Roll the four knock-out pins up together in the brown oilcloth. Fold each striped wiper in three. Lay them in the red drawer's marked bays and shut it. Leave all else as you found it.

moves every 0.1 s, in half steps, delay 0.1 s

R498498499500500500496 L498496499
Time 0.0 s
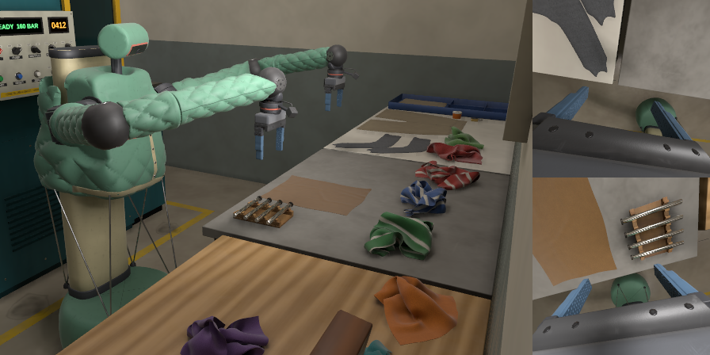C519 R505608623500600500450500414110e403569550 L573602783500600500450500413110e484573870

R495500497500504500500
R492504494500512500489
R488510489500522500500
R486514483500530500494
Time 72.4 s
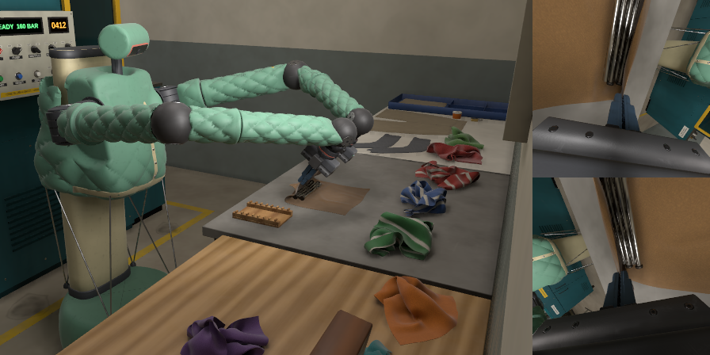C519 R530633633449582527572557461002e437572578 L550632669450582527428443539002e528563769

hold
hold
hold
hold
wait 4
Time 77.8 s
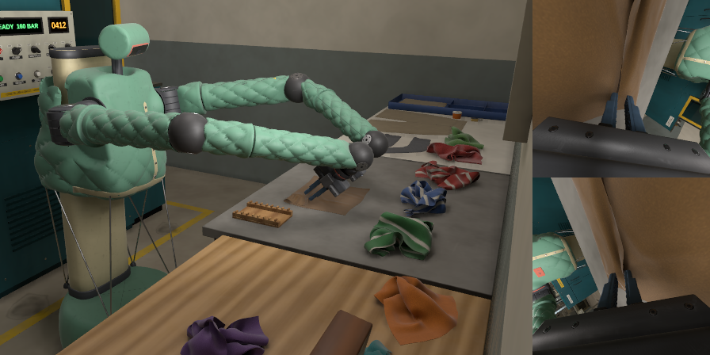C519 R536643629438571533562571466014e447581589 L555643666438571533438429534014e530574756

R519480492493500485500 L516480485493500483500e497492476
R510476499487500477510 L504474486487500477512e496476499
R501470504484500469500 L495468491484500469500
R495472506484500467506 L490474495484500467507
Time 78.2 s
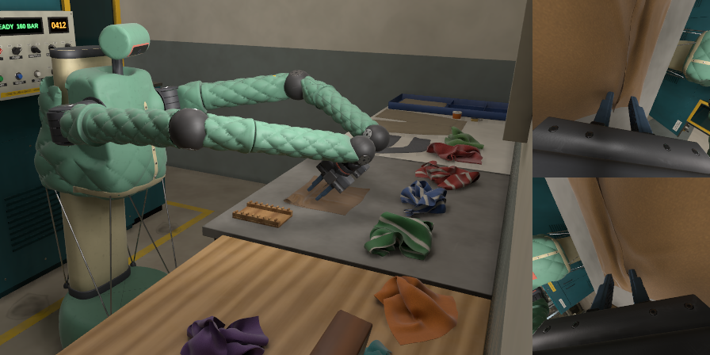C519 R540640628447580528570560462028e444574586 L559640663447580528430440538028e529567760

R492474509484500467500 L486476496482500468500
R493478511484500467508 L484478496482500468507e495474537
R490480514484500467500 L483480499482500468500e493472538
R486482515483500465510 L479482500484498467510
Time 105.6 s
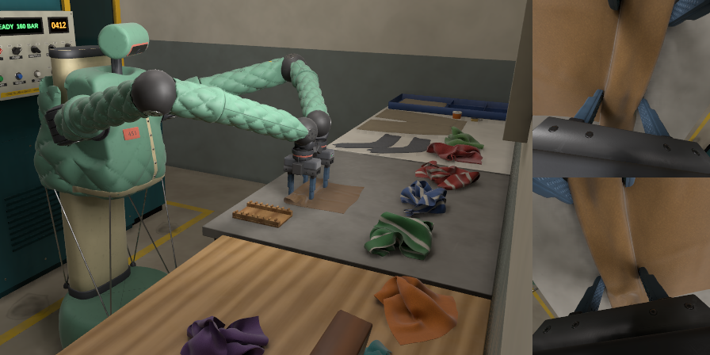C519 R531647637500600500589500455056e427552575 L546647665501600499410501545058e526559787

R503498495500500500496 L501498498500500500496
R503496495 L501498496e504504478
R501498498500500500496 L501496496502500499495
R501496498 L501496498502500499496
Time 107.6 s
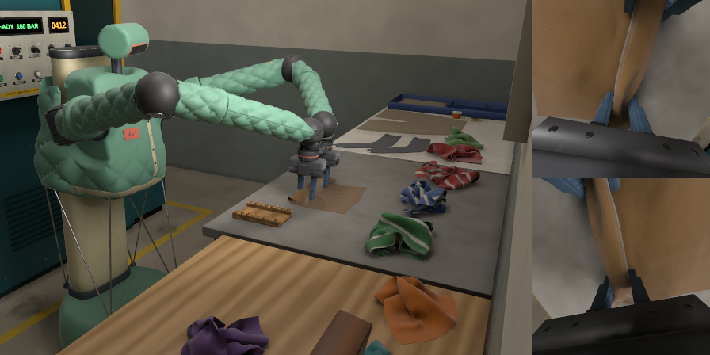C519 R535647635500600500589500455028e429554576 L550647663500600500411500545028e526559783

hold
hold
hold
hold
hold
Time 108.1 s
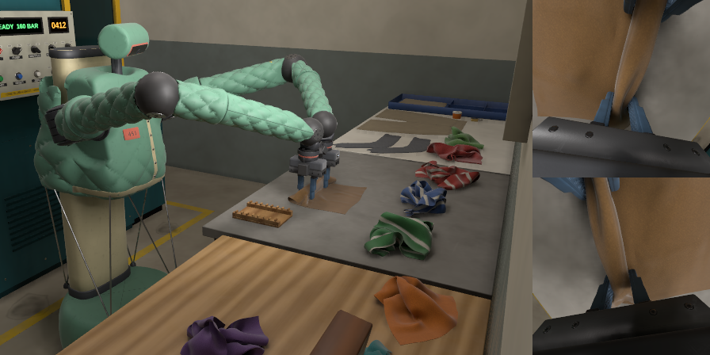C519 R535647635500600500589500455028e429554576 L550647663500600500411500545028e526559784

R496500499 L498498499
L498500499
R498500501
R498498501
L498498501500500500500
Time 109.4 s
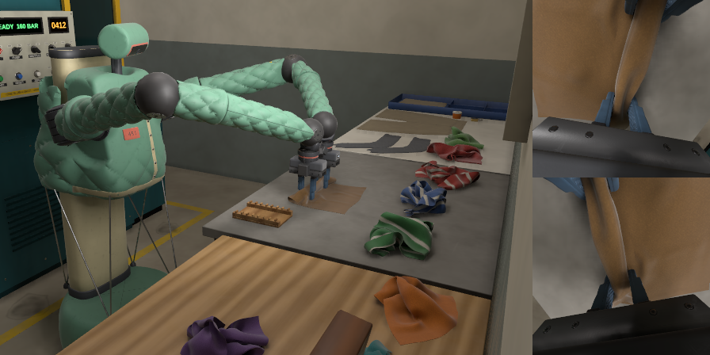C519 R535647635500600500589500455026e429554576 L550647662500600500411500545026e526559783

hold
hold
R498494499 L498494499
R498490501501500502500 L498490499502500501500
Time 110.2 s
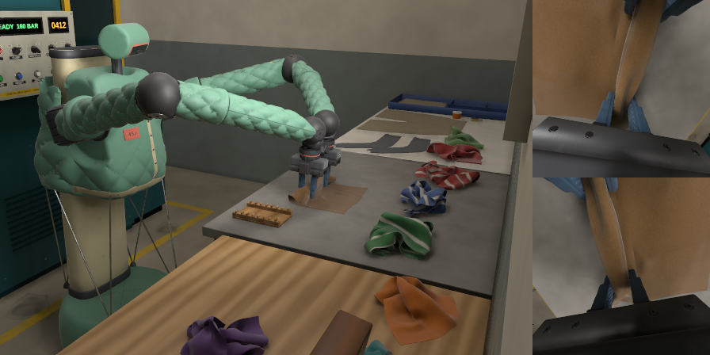C519 R536645635497600502589504455026e429554576 L550645663497600501411496545023e526559783

R498480499505500509500 L498482499505500509510
R498488499506500513500 L498486499506500513500
R498494501505500509500 L498494499505500511490
hold
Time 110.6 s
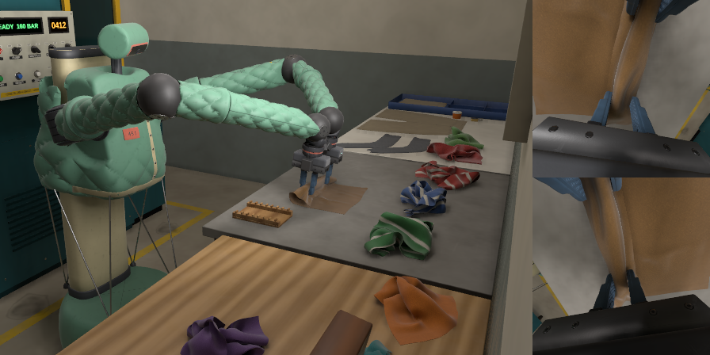C519 R536643635490599505589512455022e431555577 L550643662489599505411488545033e527560780

R498496499
R498496499500500500500
R498496499
hold
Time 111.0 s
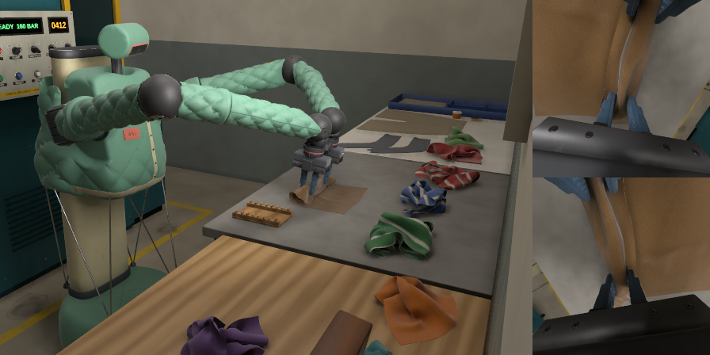C519 R536643635490599506589512455022e431555577 L550642662489599505411488545023e527560780

hold
hold
R498496499500500500507 L498494499500500500506
R498492499499500498518 L498492501499500498517
R498488499 L498488501
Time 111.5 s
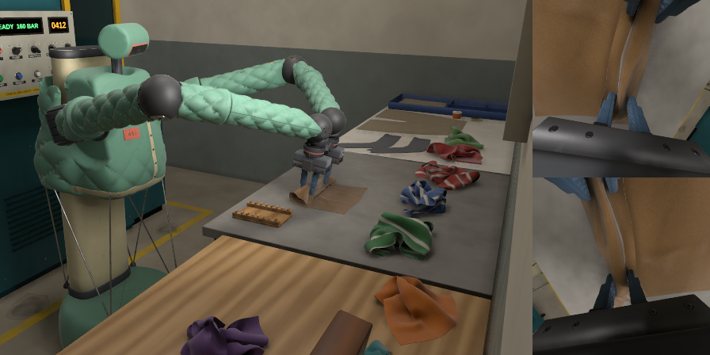C519 R536643635489599506589512455032e431555577 L550642662489599505411488545029e526559780

R499482498499500496500 L500482500499500496500
R506468492496500495500 L510466497496500495500
R516456483496500493496 L523456493496500493496
R530466474496500493500 L540466488496500493500e502500474
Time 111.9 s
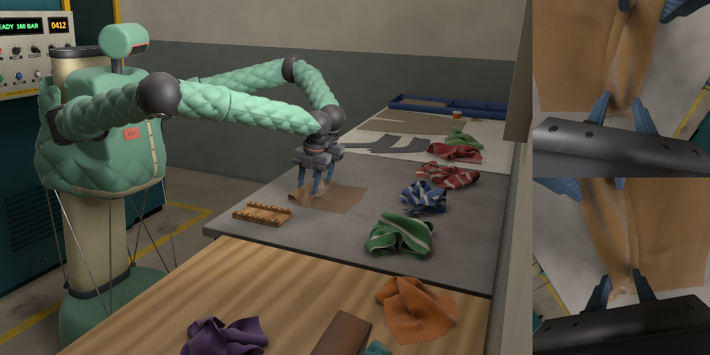C519 R537638633492600504589509455040e429552577 L552638662492600504411491545040e526558781

R542488466498500494492 L553488482498500494493e505506461
R548504464499500496500 L561504479498500494500
R547508462499500496497 L561508479498500494496
R546508465496500495500 L561506481
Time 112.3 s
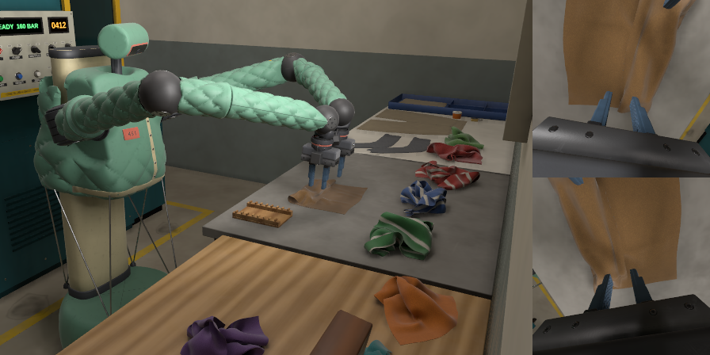C519 R544636628495600503589505455032e432554579 L561636659495600502411495545033e526558777

R544506466496500495497 L559504482499500496497e508524451
R546504465 L559506482498500494500e507524450
R545506463499500496500 L559506480498500494500e506526450
R534508473499500496500 L546504486e505526456
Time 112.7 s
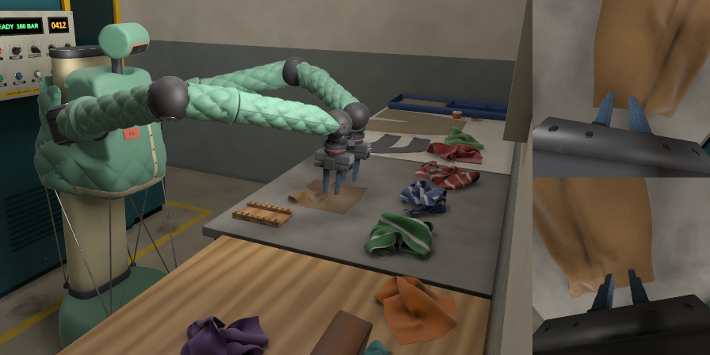C519 R556638619498600501589502455026e437559583 L576638655498600501411498545026e527561769

R521502481499500496500 L528502489499500496500e504522465
R510496491 L511498496e503516476
R499496498499500498497 L502496499
R496496501499500498497
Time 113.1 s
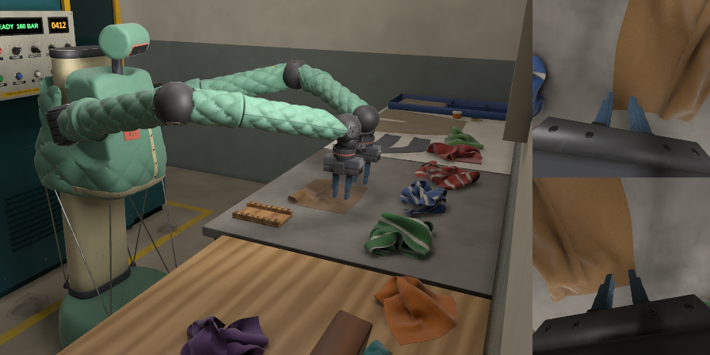C519 R560639616500600501589501455026e438560584 L582639653500600500411500545026e528562767

hold
hold
hold
hold
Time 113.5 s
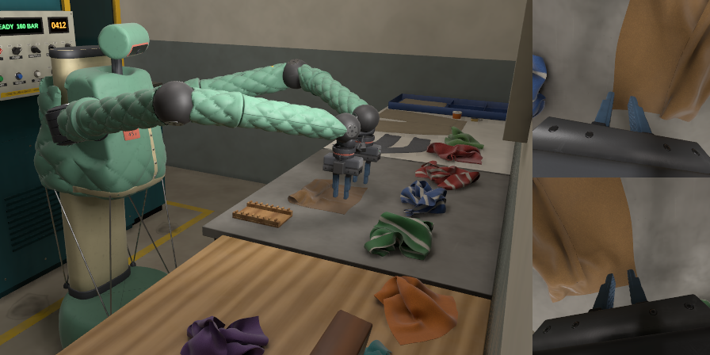C519 R560639616500600500589500455023e438560584 L582639653500600500411500545026e528562767

hold
R506510494500498500500 L494508502500498500497
R513524488500496500500 L494522502500496500500
R511530488500496500500 L496528501500496500500
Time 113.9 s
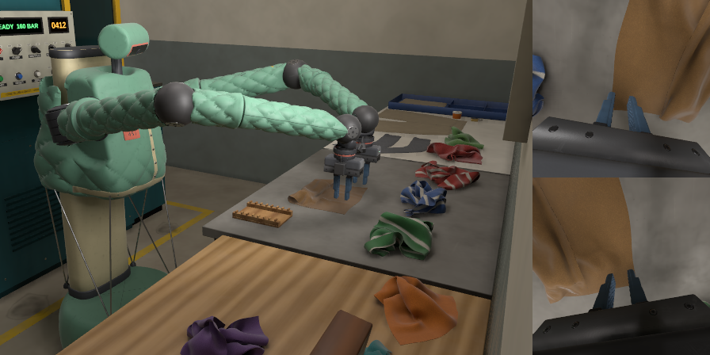C519 R562642615500600500590500456023e440563585 L581642653500600500410500544023e528563767

R504524493 L498524499
R499518498 L496518499500498500500
R498514499 L496514501
R496508501 L496506501
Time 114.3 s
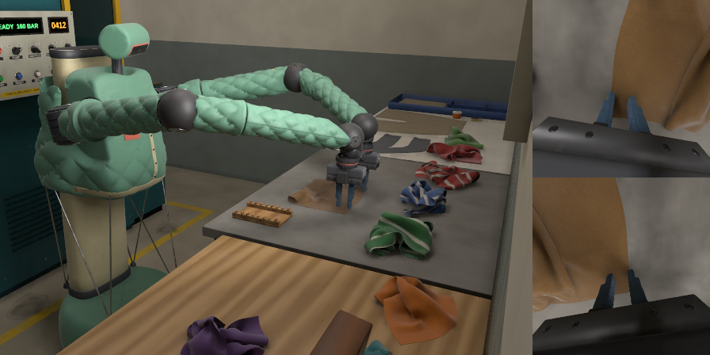C519 R563646614500600500590500457023e441565585 L581646653500600500409500542023e528566767

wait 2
R498496499
hold
R498498499 L498500501
R498502499 L498502501
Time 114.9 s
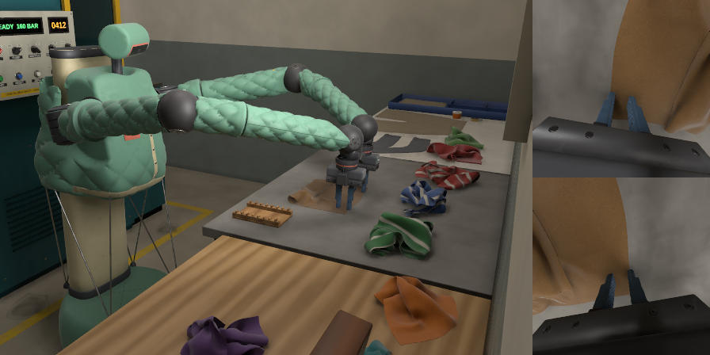C519 R563647614500600500590500457023e441566585 L581647653500600500409500542023e529566767

R498504499 L498504501
hold
R498504499 L498504499
hold
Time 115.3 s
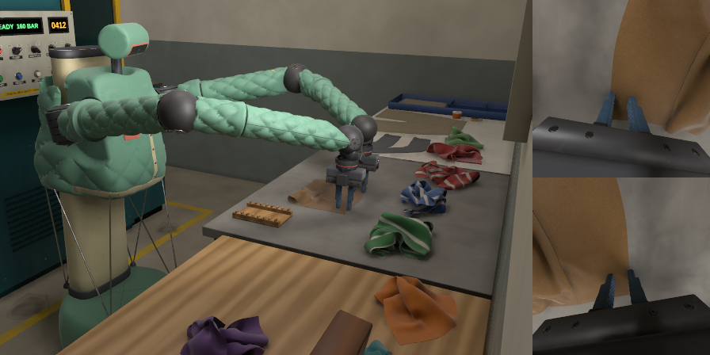C519 R563648614500600500590500457023e441566585 L581648653500600500409500542023e529567767

hold
R498504501500498500495 L498504501500500500495
hold
L498502501
R498502499
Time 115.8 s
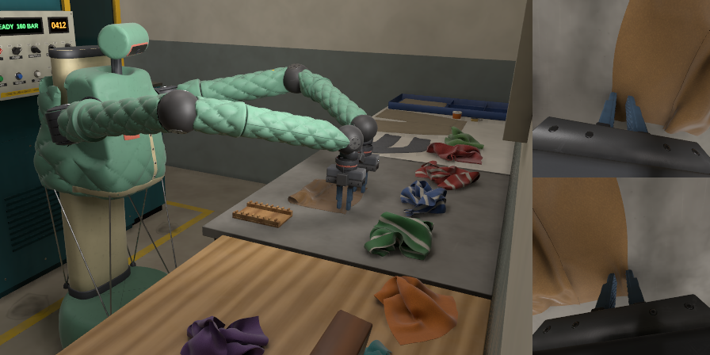C519 R563648614500600500591500458018e441566585 L581648653500600500409500542018e529567767

R498502499500500500496 L498502499500500500496
hold
R496502499500500500496 L496502499500500500496
hold
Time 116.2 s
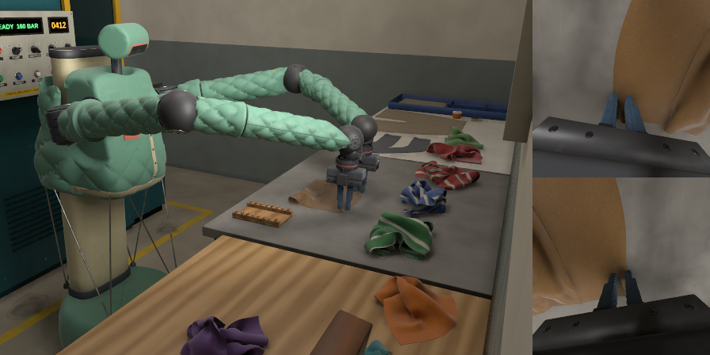C519 R563648614500600500591500458010e441566585 L581648653500600500409500542011e529567767

R496500499500500500497 L498502501500500500497
hold
R498502499500500500497 L498502501500500500497
hold
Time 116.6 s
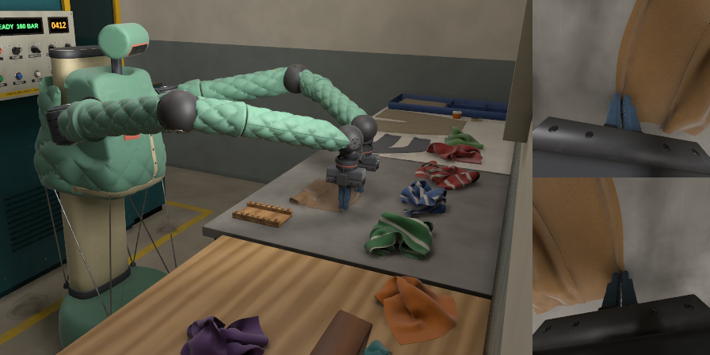C519 R563648614500600500591500458002e441566585 L581648653500600499409500542002e529567767

L496502501
hold
hold
hold
hold
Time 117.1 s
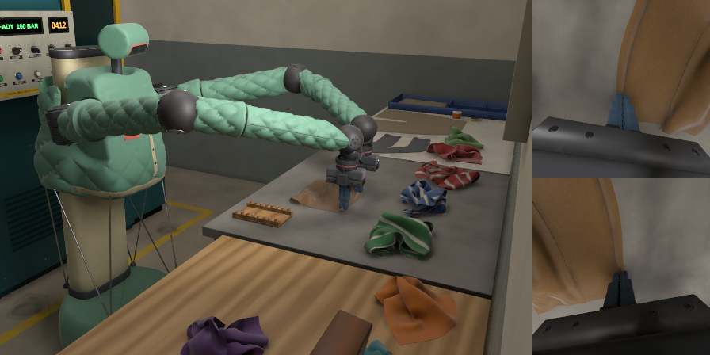C519 R563648614500600500591500458002e441566585 L581648653500600499409500542002e529567767

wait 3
R494494500500502500500 L494494502
R489484504 L489486505
R483472505 L485472507502500501500
R480462508 L481462508
R477458507 L478458509502502499500
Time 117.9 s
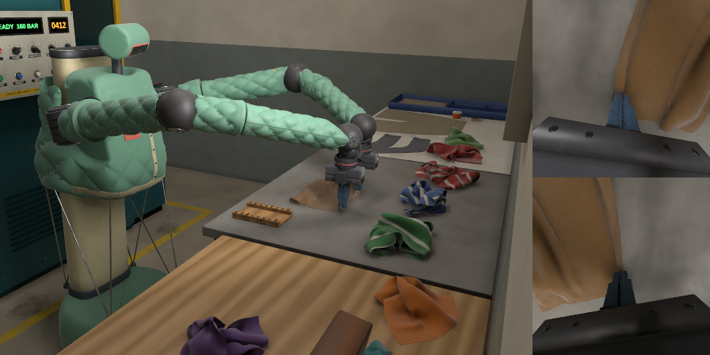C519 R561645615500600500590500457002e439563583 L580644654500600500409499542002e528565769

R478460509500502500500 L478462511e498490499
R478464509 L478464511499500498500
R476466510499502498500 L478466509499500496500
R476466510498500494500 L476466511499502496500
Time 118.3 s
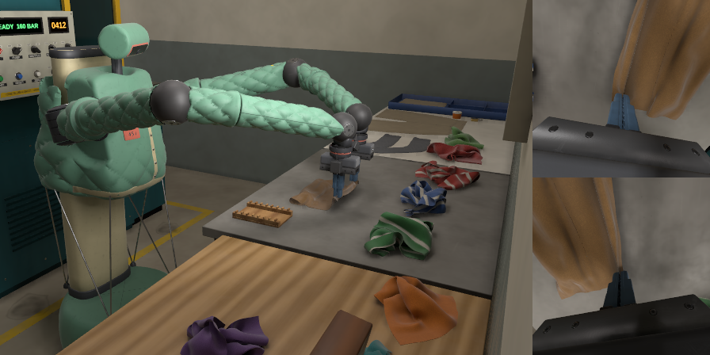C519 R557638617500600500590500456002e436559582 L576638656500600500410500543002e527561772

R474466512498500492500 L474466510498502494500
R473466513496500495500 L473468513498500494500
R471468513496502495500 L474470512496500495500
R471472513498500494500 L474470512496500495500e496490514
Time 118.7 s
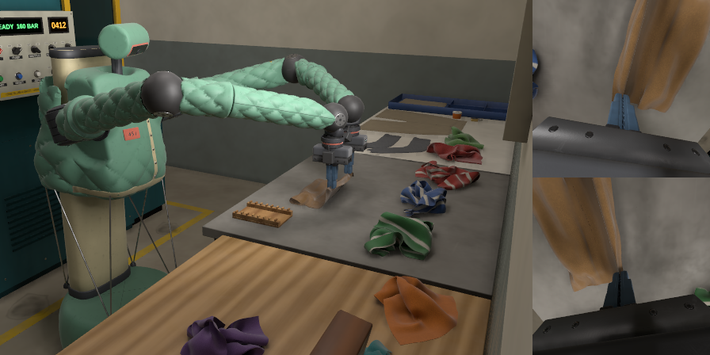C519 R552631620505600497590495456002e430551579 L571631659505600499410505544002e526557780

R472474511498500494500 L473474513498500494500
R472476511498500494500 L473476513498502492500
R471478513496502493500 L473480513498502492500
R473480513496502493500 L473482513496500495500
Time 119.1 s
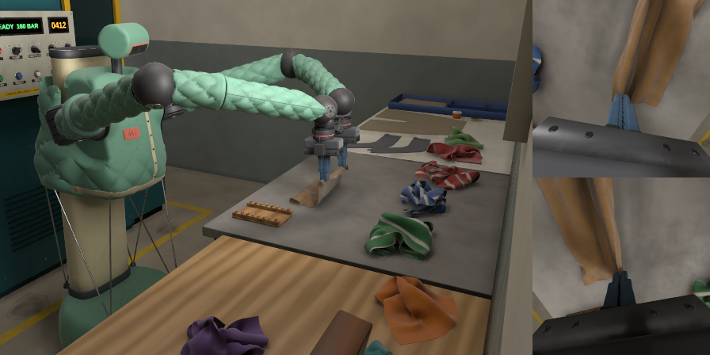C519 R547627622509600496589491456002e426548576 L566627661509600496411509544002e525554784

R473482513496500495500 L473482513496500495500
R472482511498500494500 L474482512498500494500
R473482513498500494500 L474482510498502494500e496492507
R474484510498500494500 L476482510498502494500
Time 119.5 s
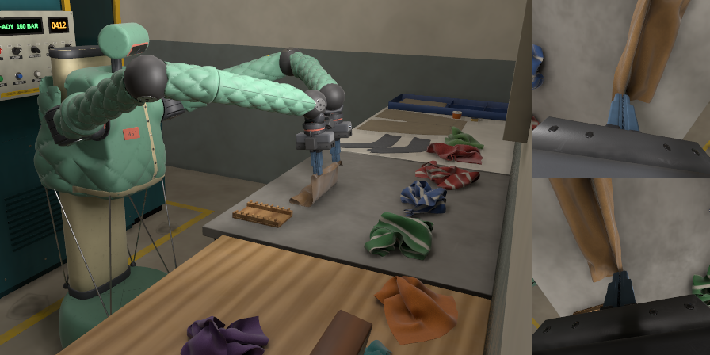C519 R542623625513599493588485456002e422543575 L561624664513599494411514544002e523552789

R480484508498500494500 L480482508498500494500
R481484508498502494500 L483484507498500494500
R483486507 L485486505497500497500
R483486507497500497500 L485486507497500497500
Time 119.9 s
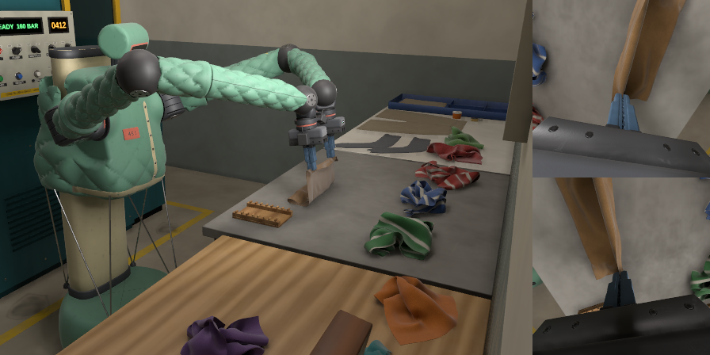C519 R538620627517598492587481455002e418540573 L557621666517598492412519544002e522550793

R485484505497500497500 L485484507499500496500
R483482505496500495500 L483484505499500496500
R483482505 L485482505498500494500
R483484507499500496500 L485484507498502494500
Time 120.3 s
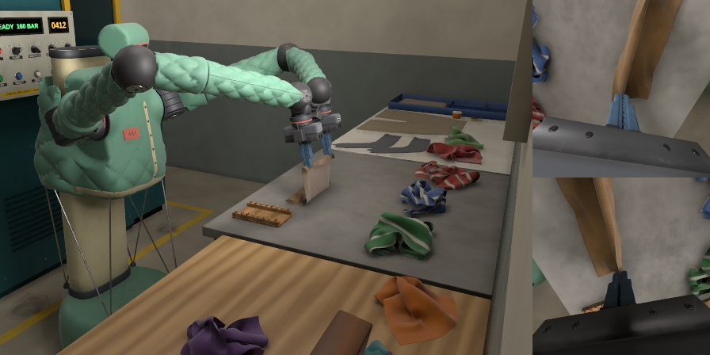C519 R535617628520597489587477456002e415536573 L554618667520598490413522544002e520548797

R485486507499502496500e499494504 L485484507499502496500
R489488504499502496500 L489488504499500498500
R490490503499500496500 L490490501499500498500
R494492500 L494494500499500498500
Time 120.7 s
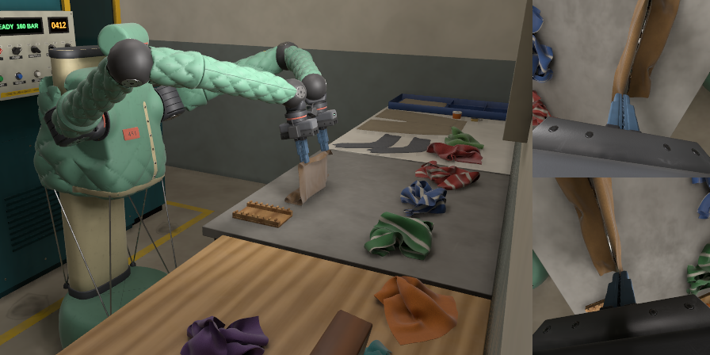C519 R532615630522597488586475455002e413533573 L552616668522597489414525544002e520548799

hold
hold
hold
hold
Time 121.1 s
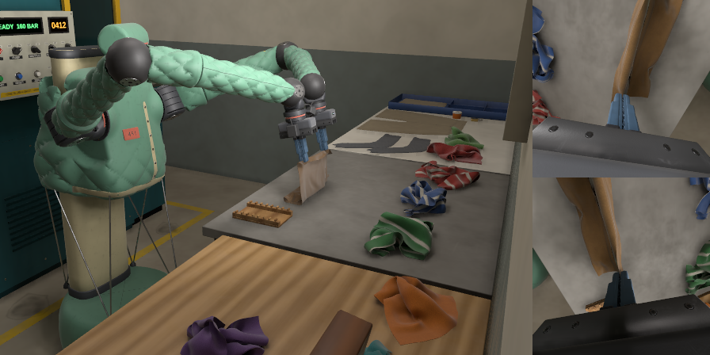C519 R532615630523597488586474455002e413533573 L552616668523597489414525544002e520548799

hold
R494494500 L494494502
R492492502 L492492502
R490488503 L490488503
R489486504 L489484504e500496494
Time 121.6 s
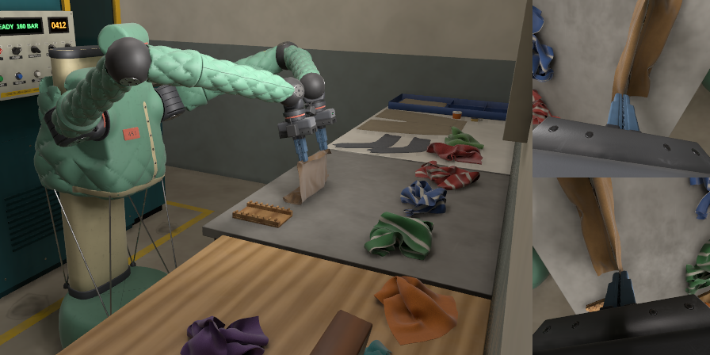C519 R532615630523597489586474455002e412533573 L551615669523597489414525544002e519548799

R487484504 L487482504
R485484505 L487482504
R487484504 L487486504
R487484504 L487486506
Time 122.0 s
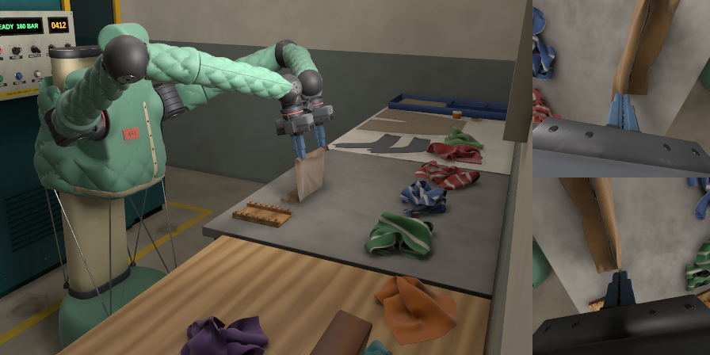C519 R530612631523597489586474455002e411531572 L549613669523597489414525544002e518546800

R489484504 L487486506
R487484504 L487484504
R487486504 L487482504
R487486504 L487484504
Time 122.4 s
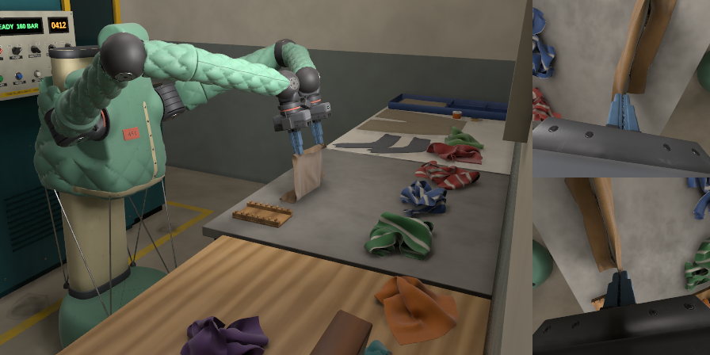C519 R528609632523597488586474455002e409530572 L547610671523597489414525544002e518545802

R489488504 L490486503
R492490502 L492490502
hold
L496496499
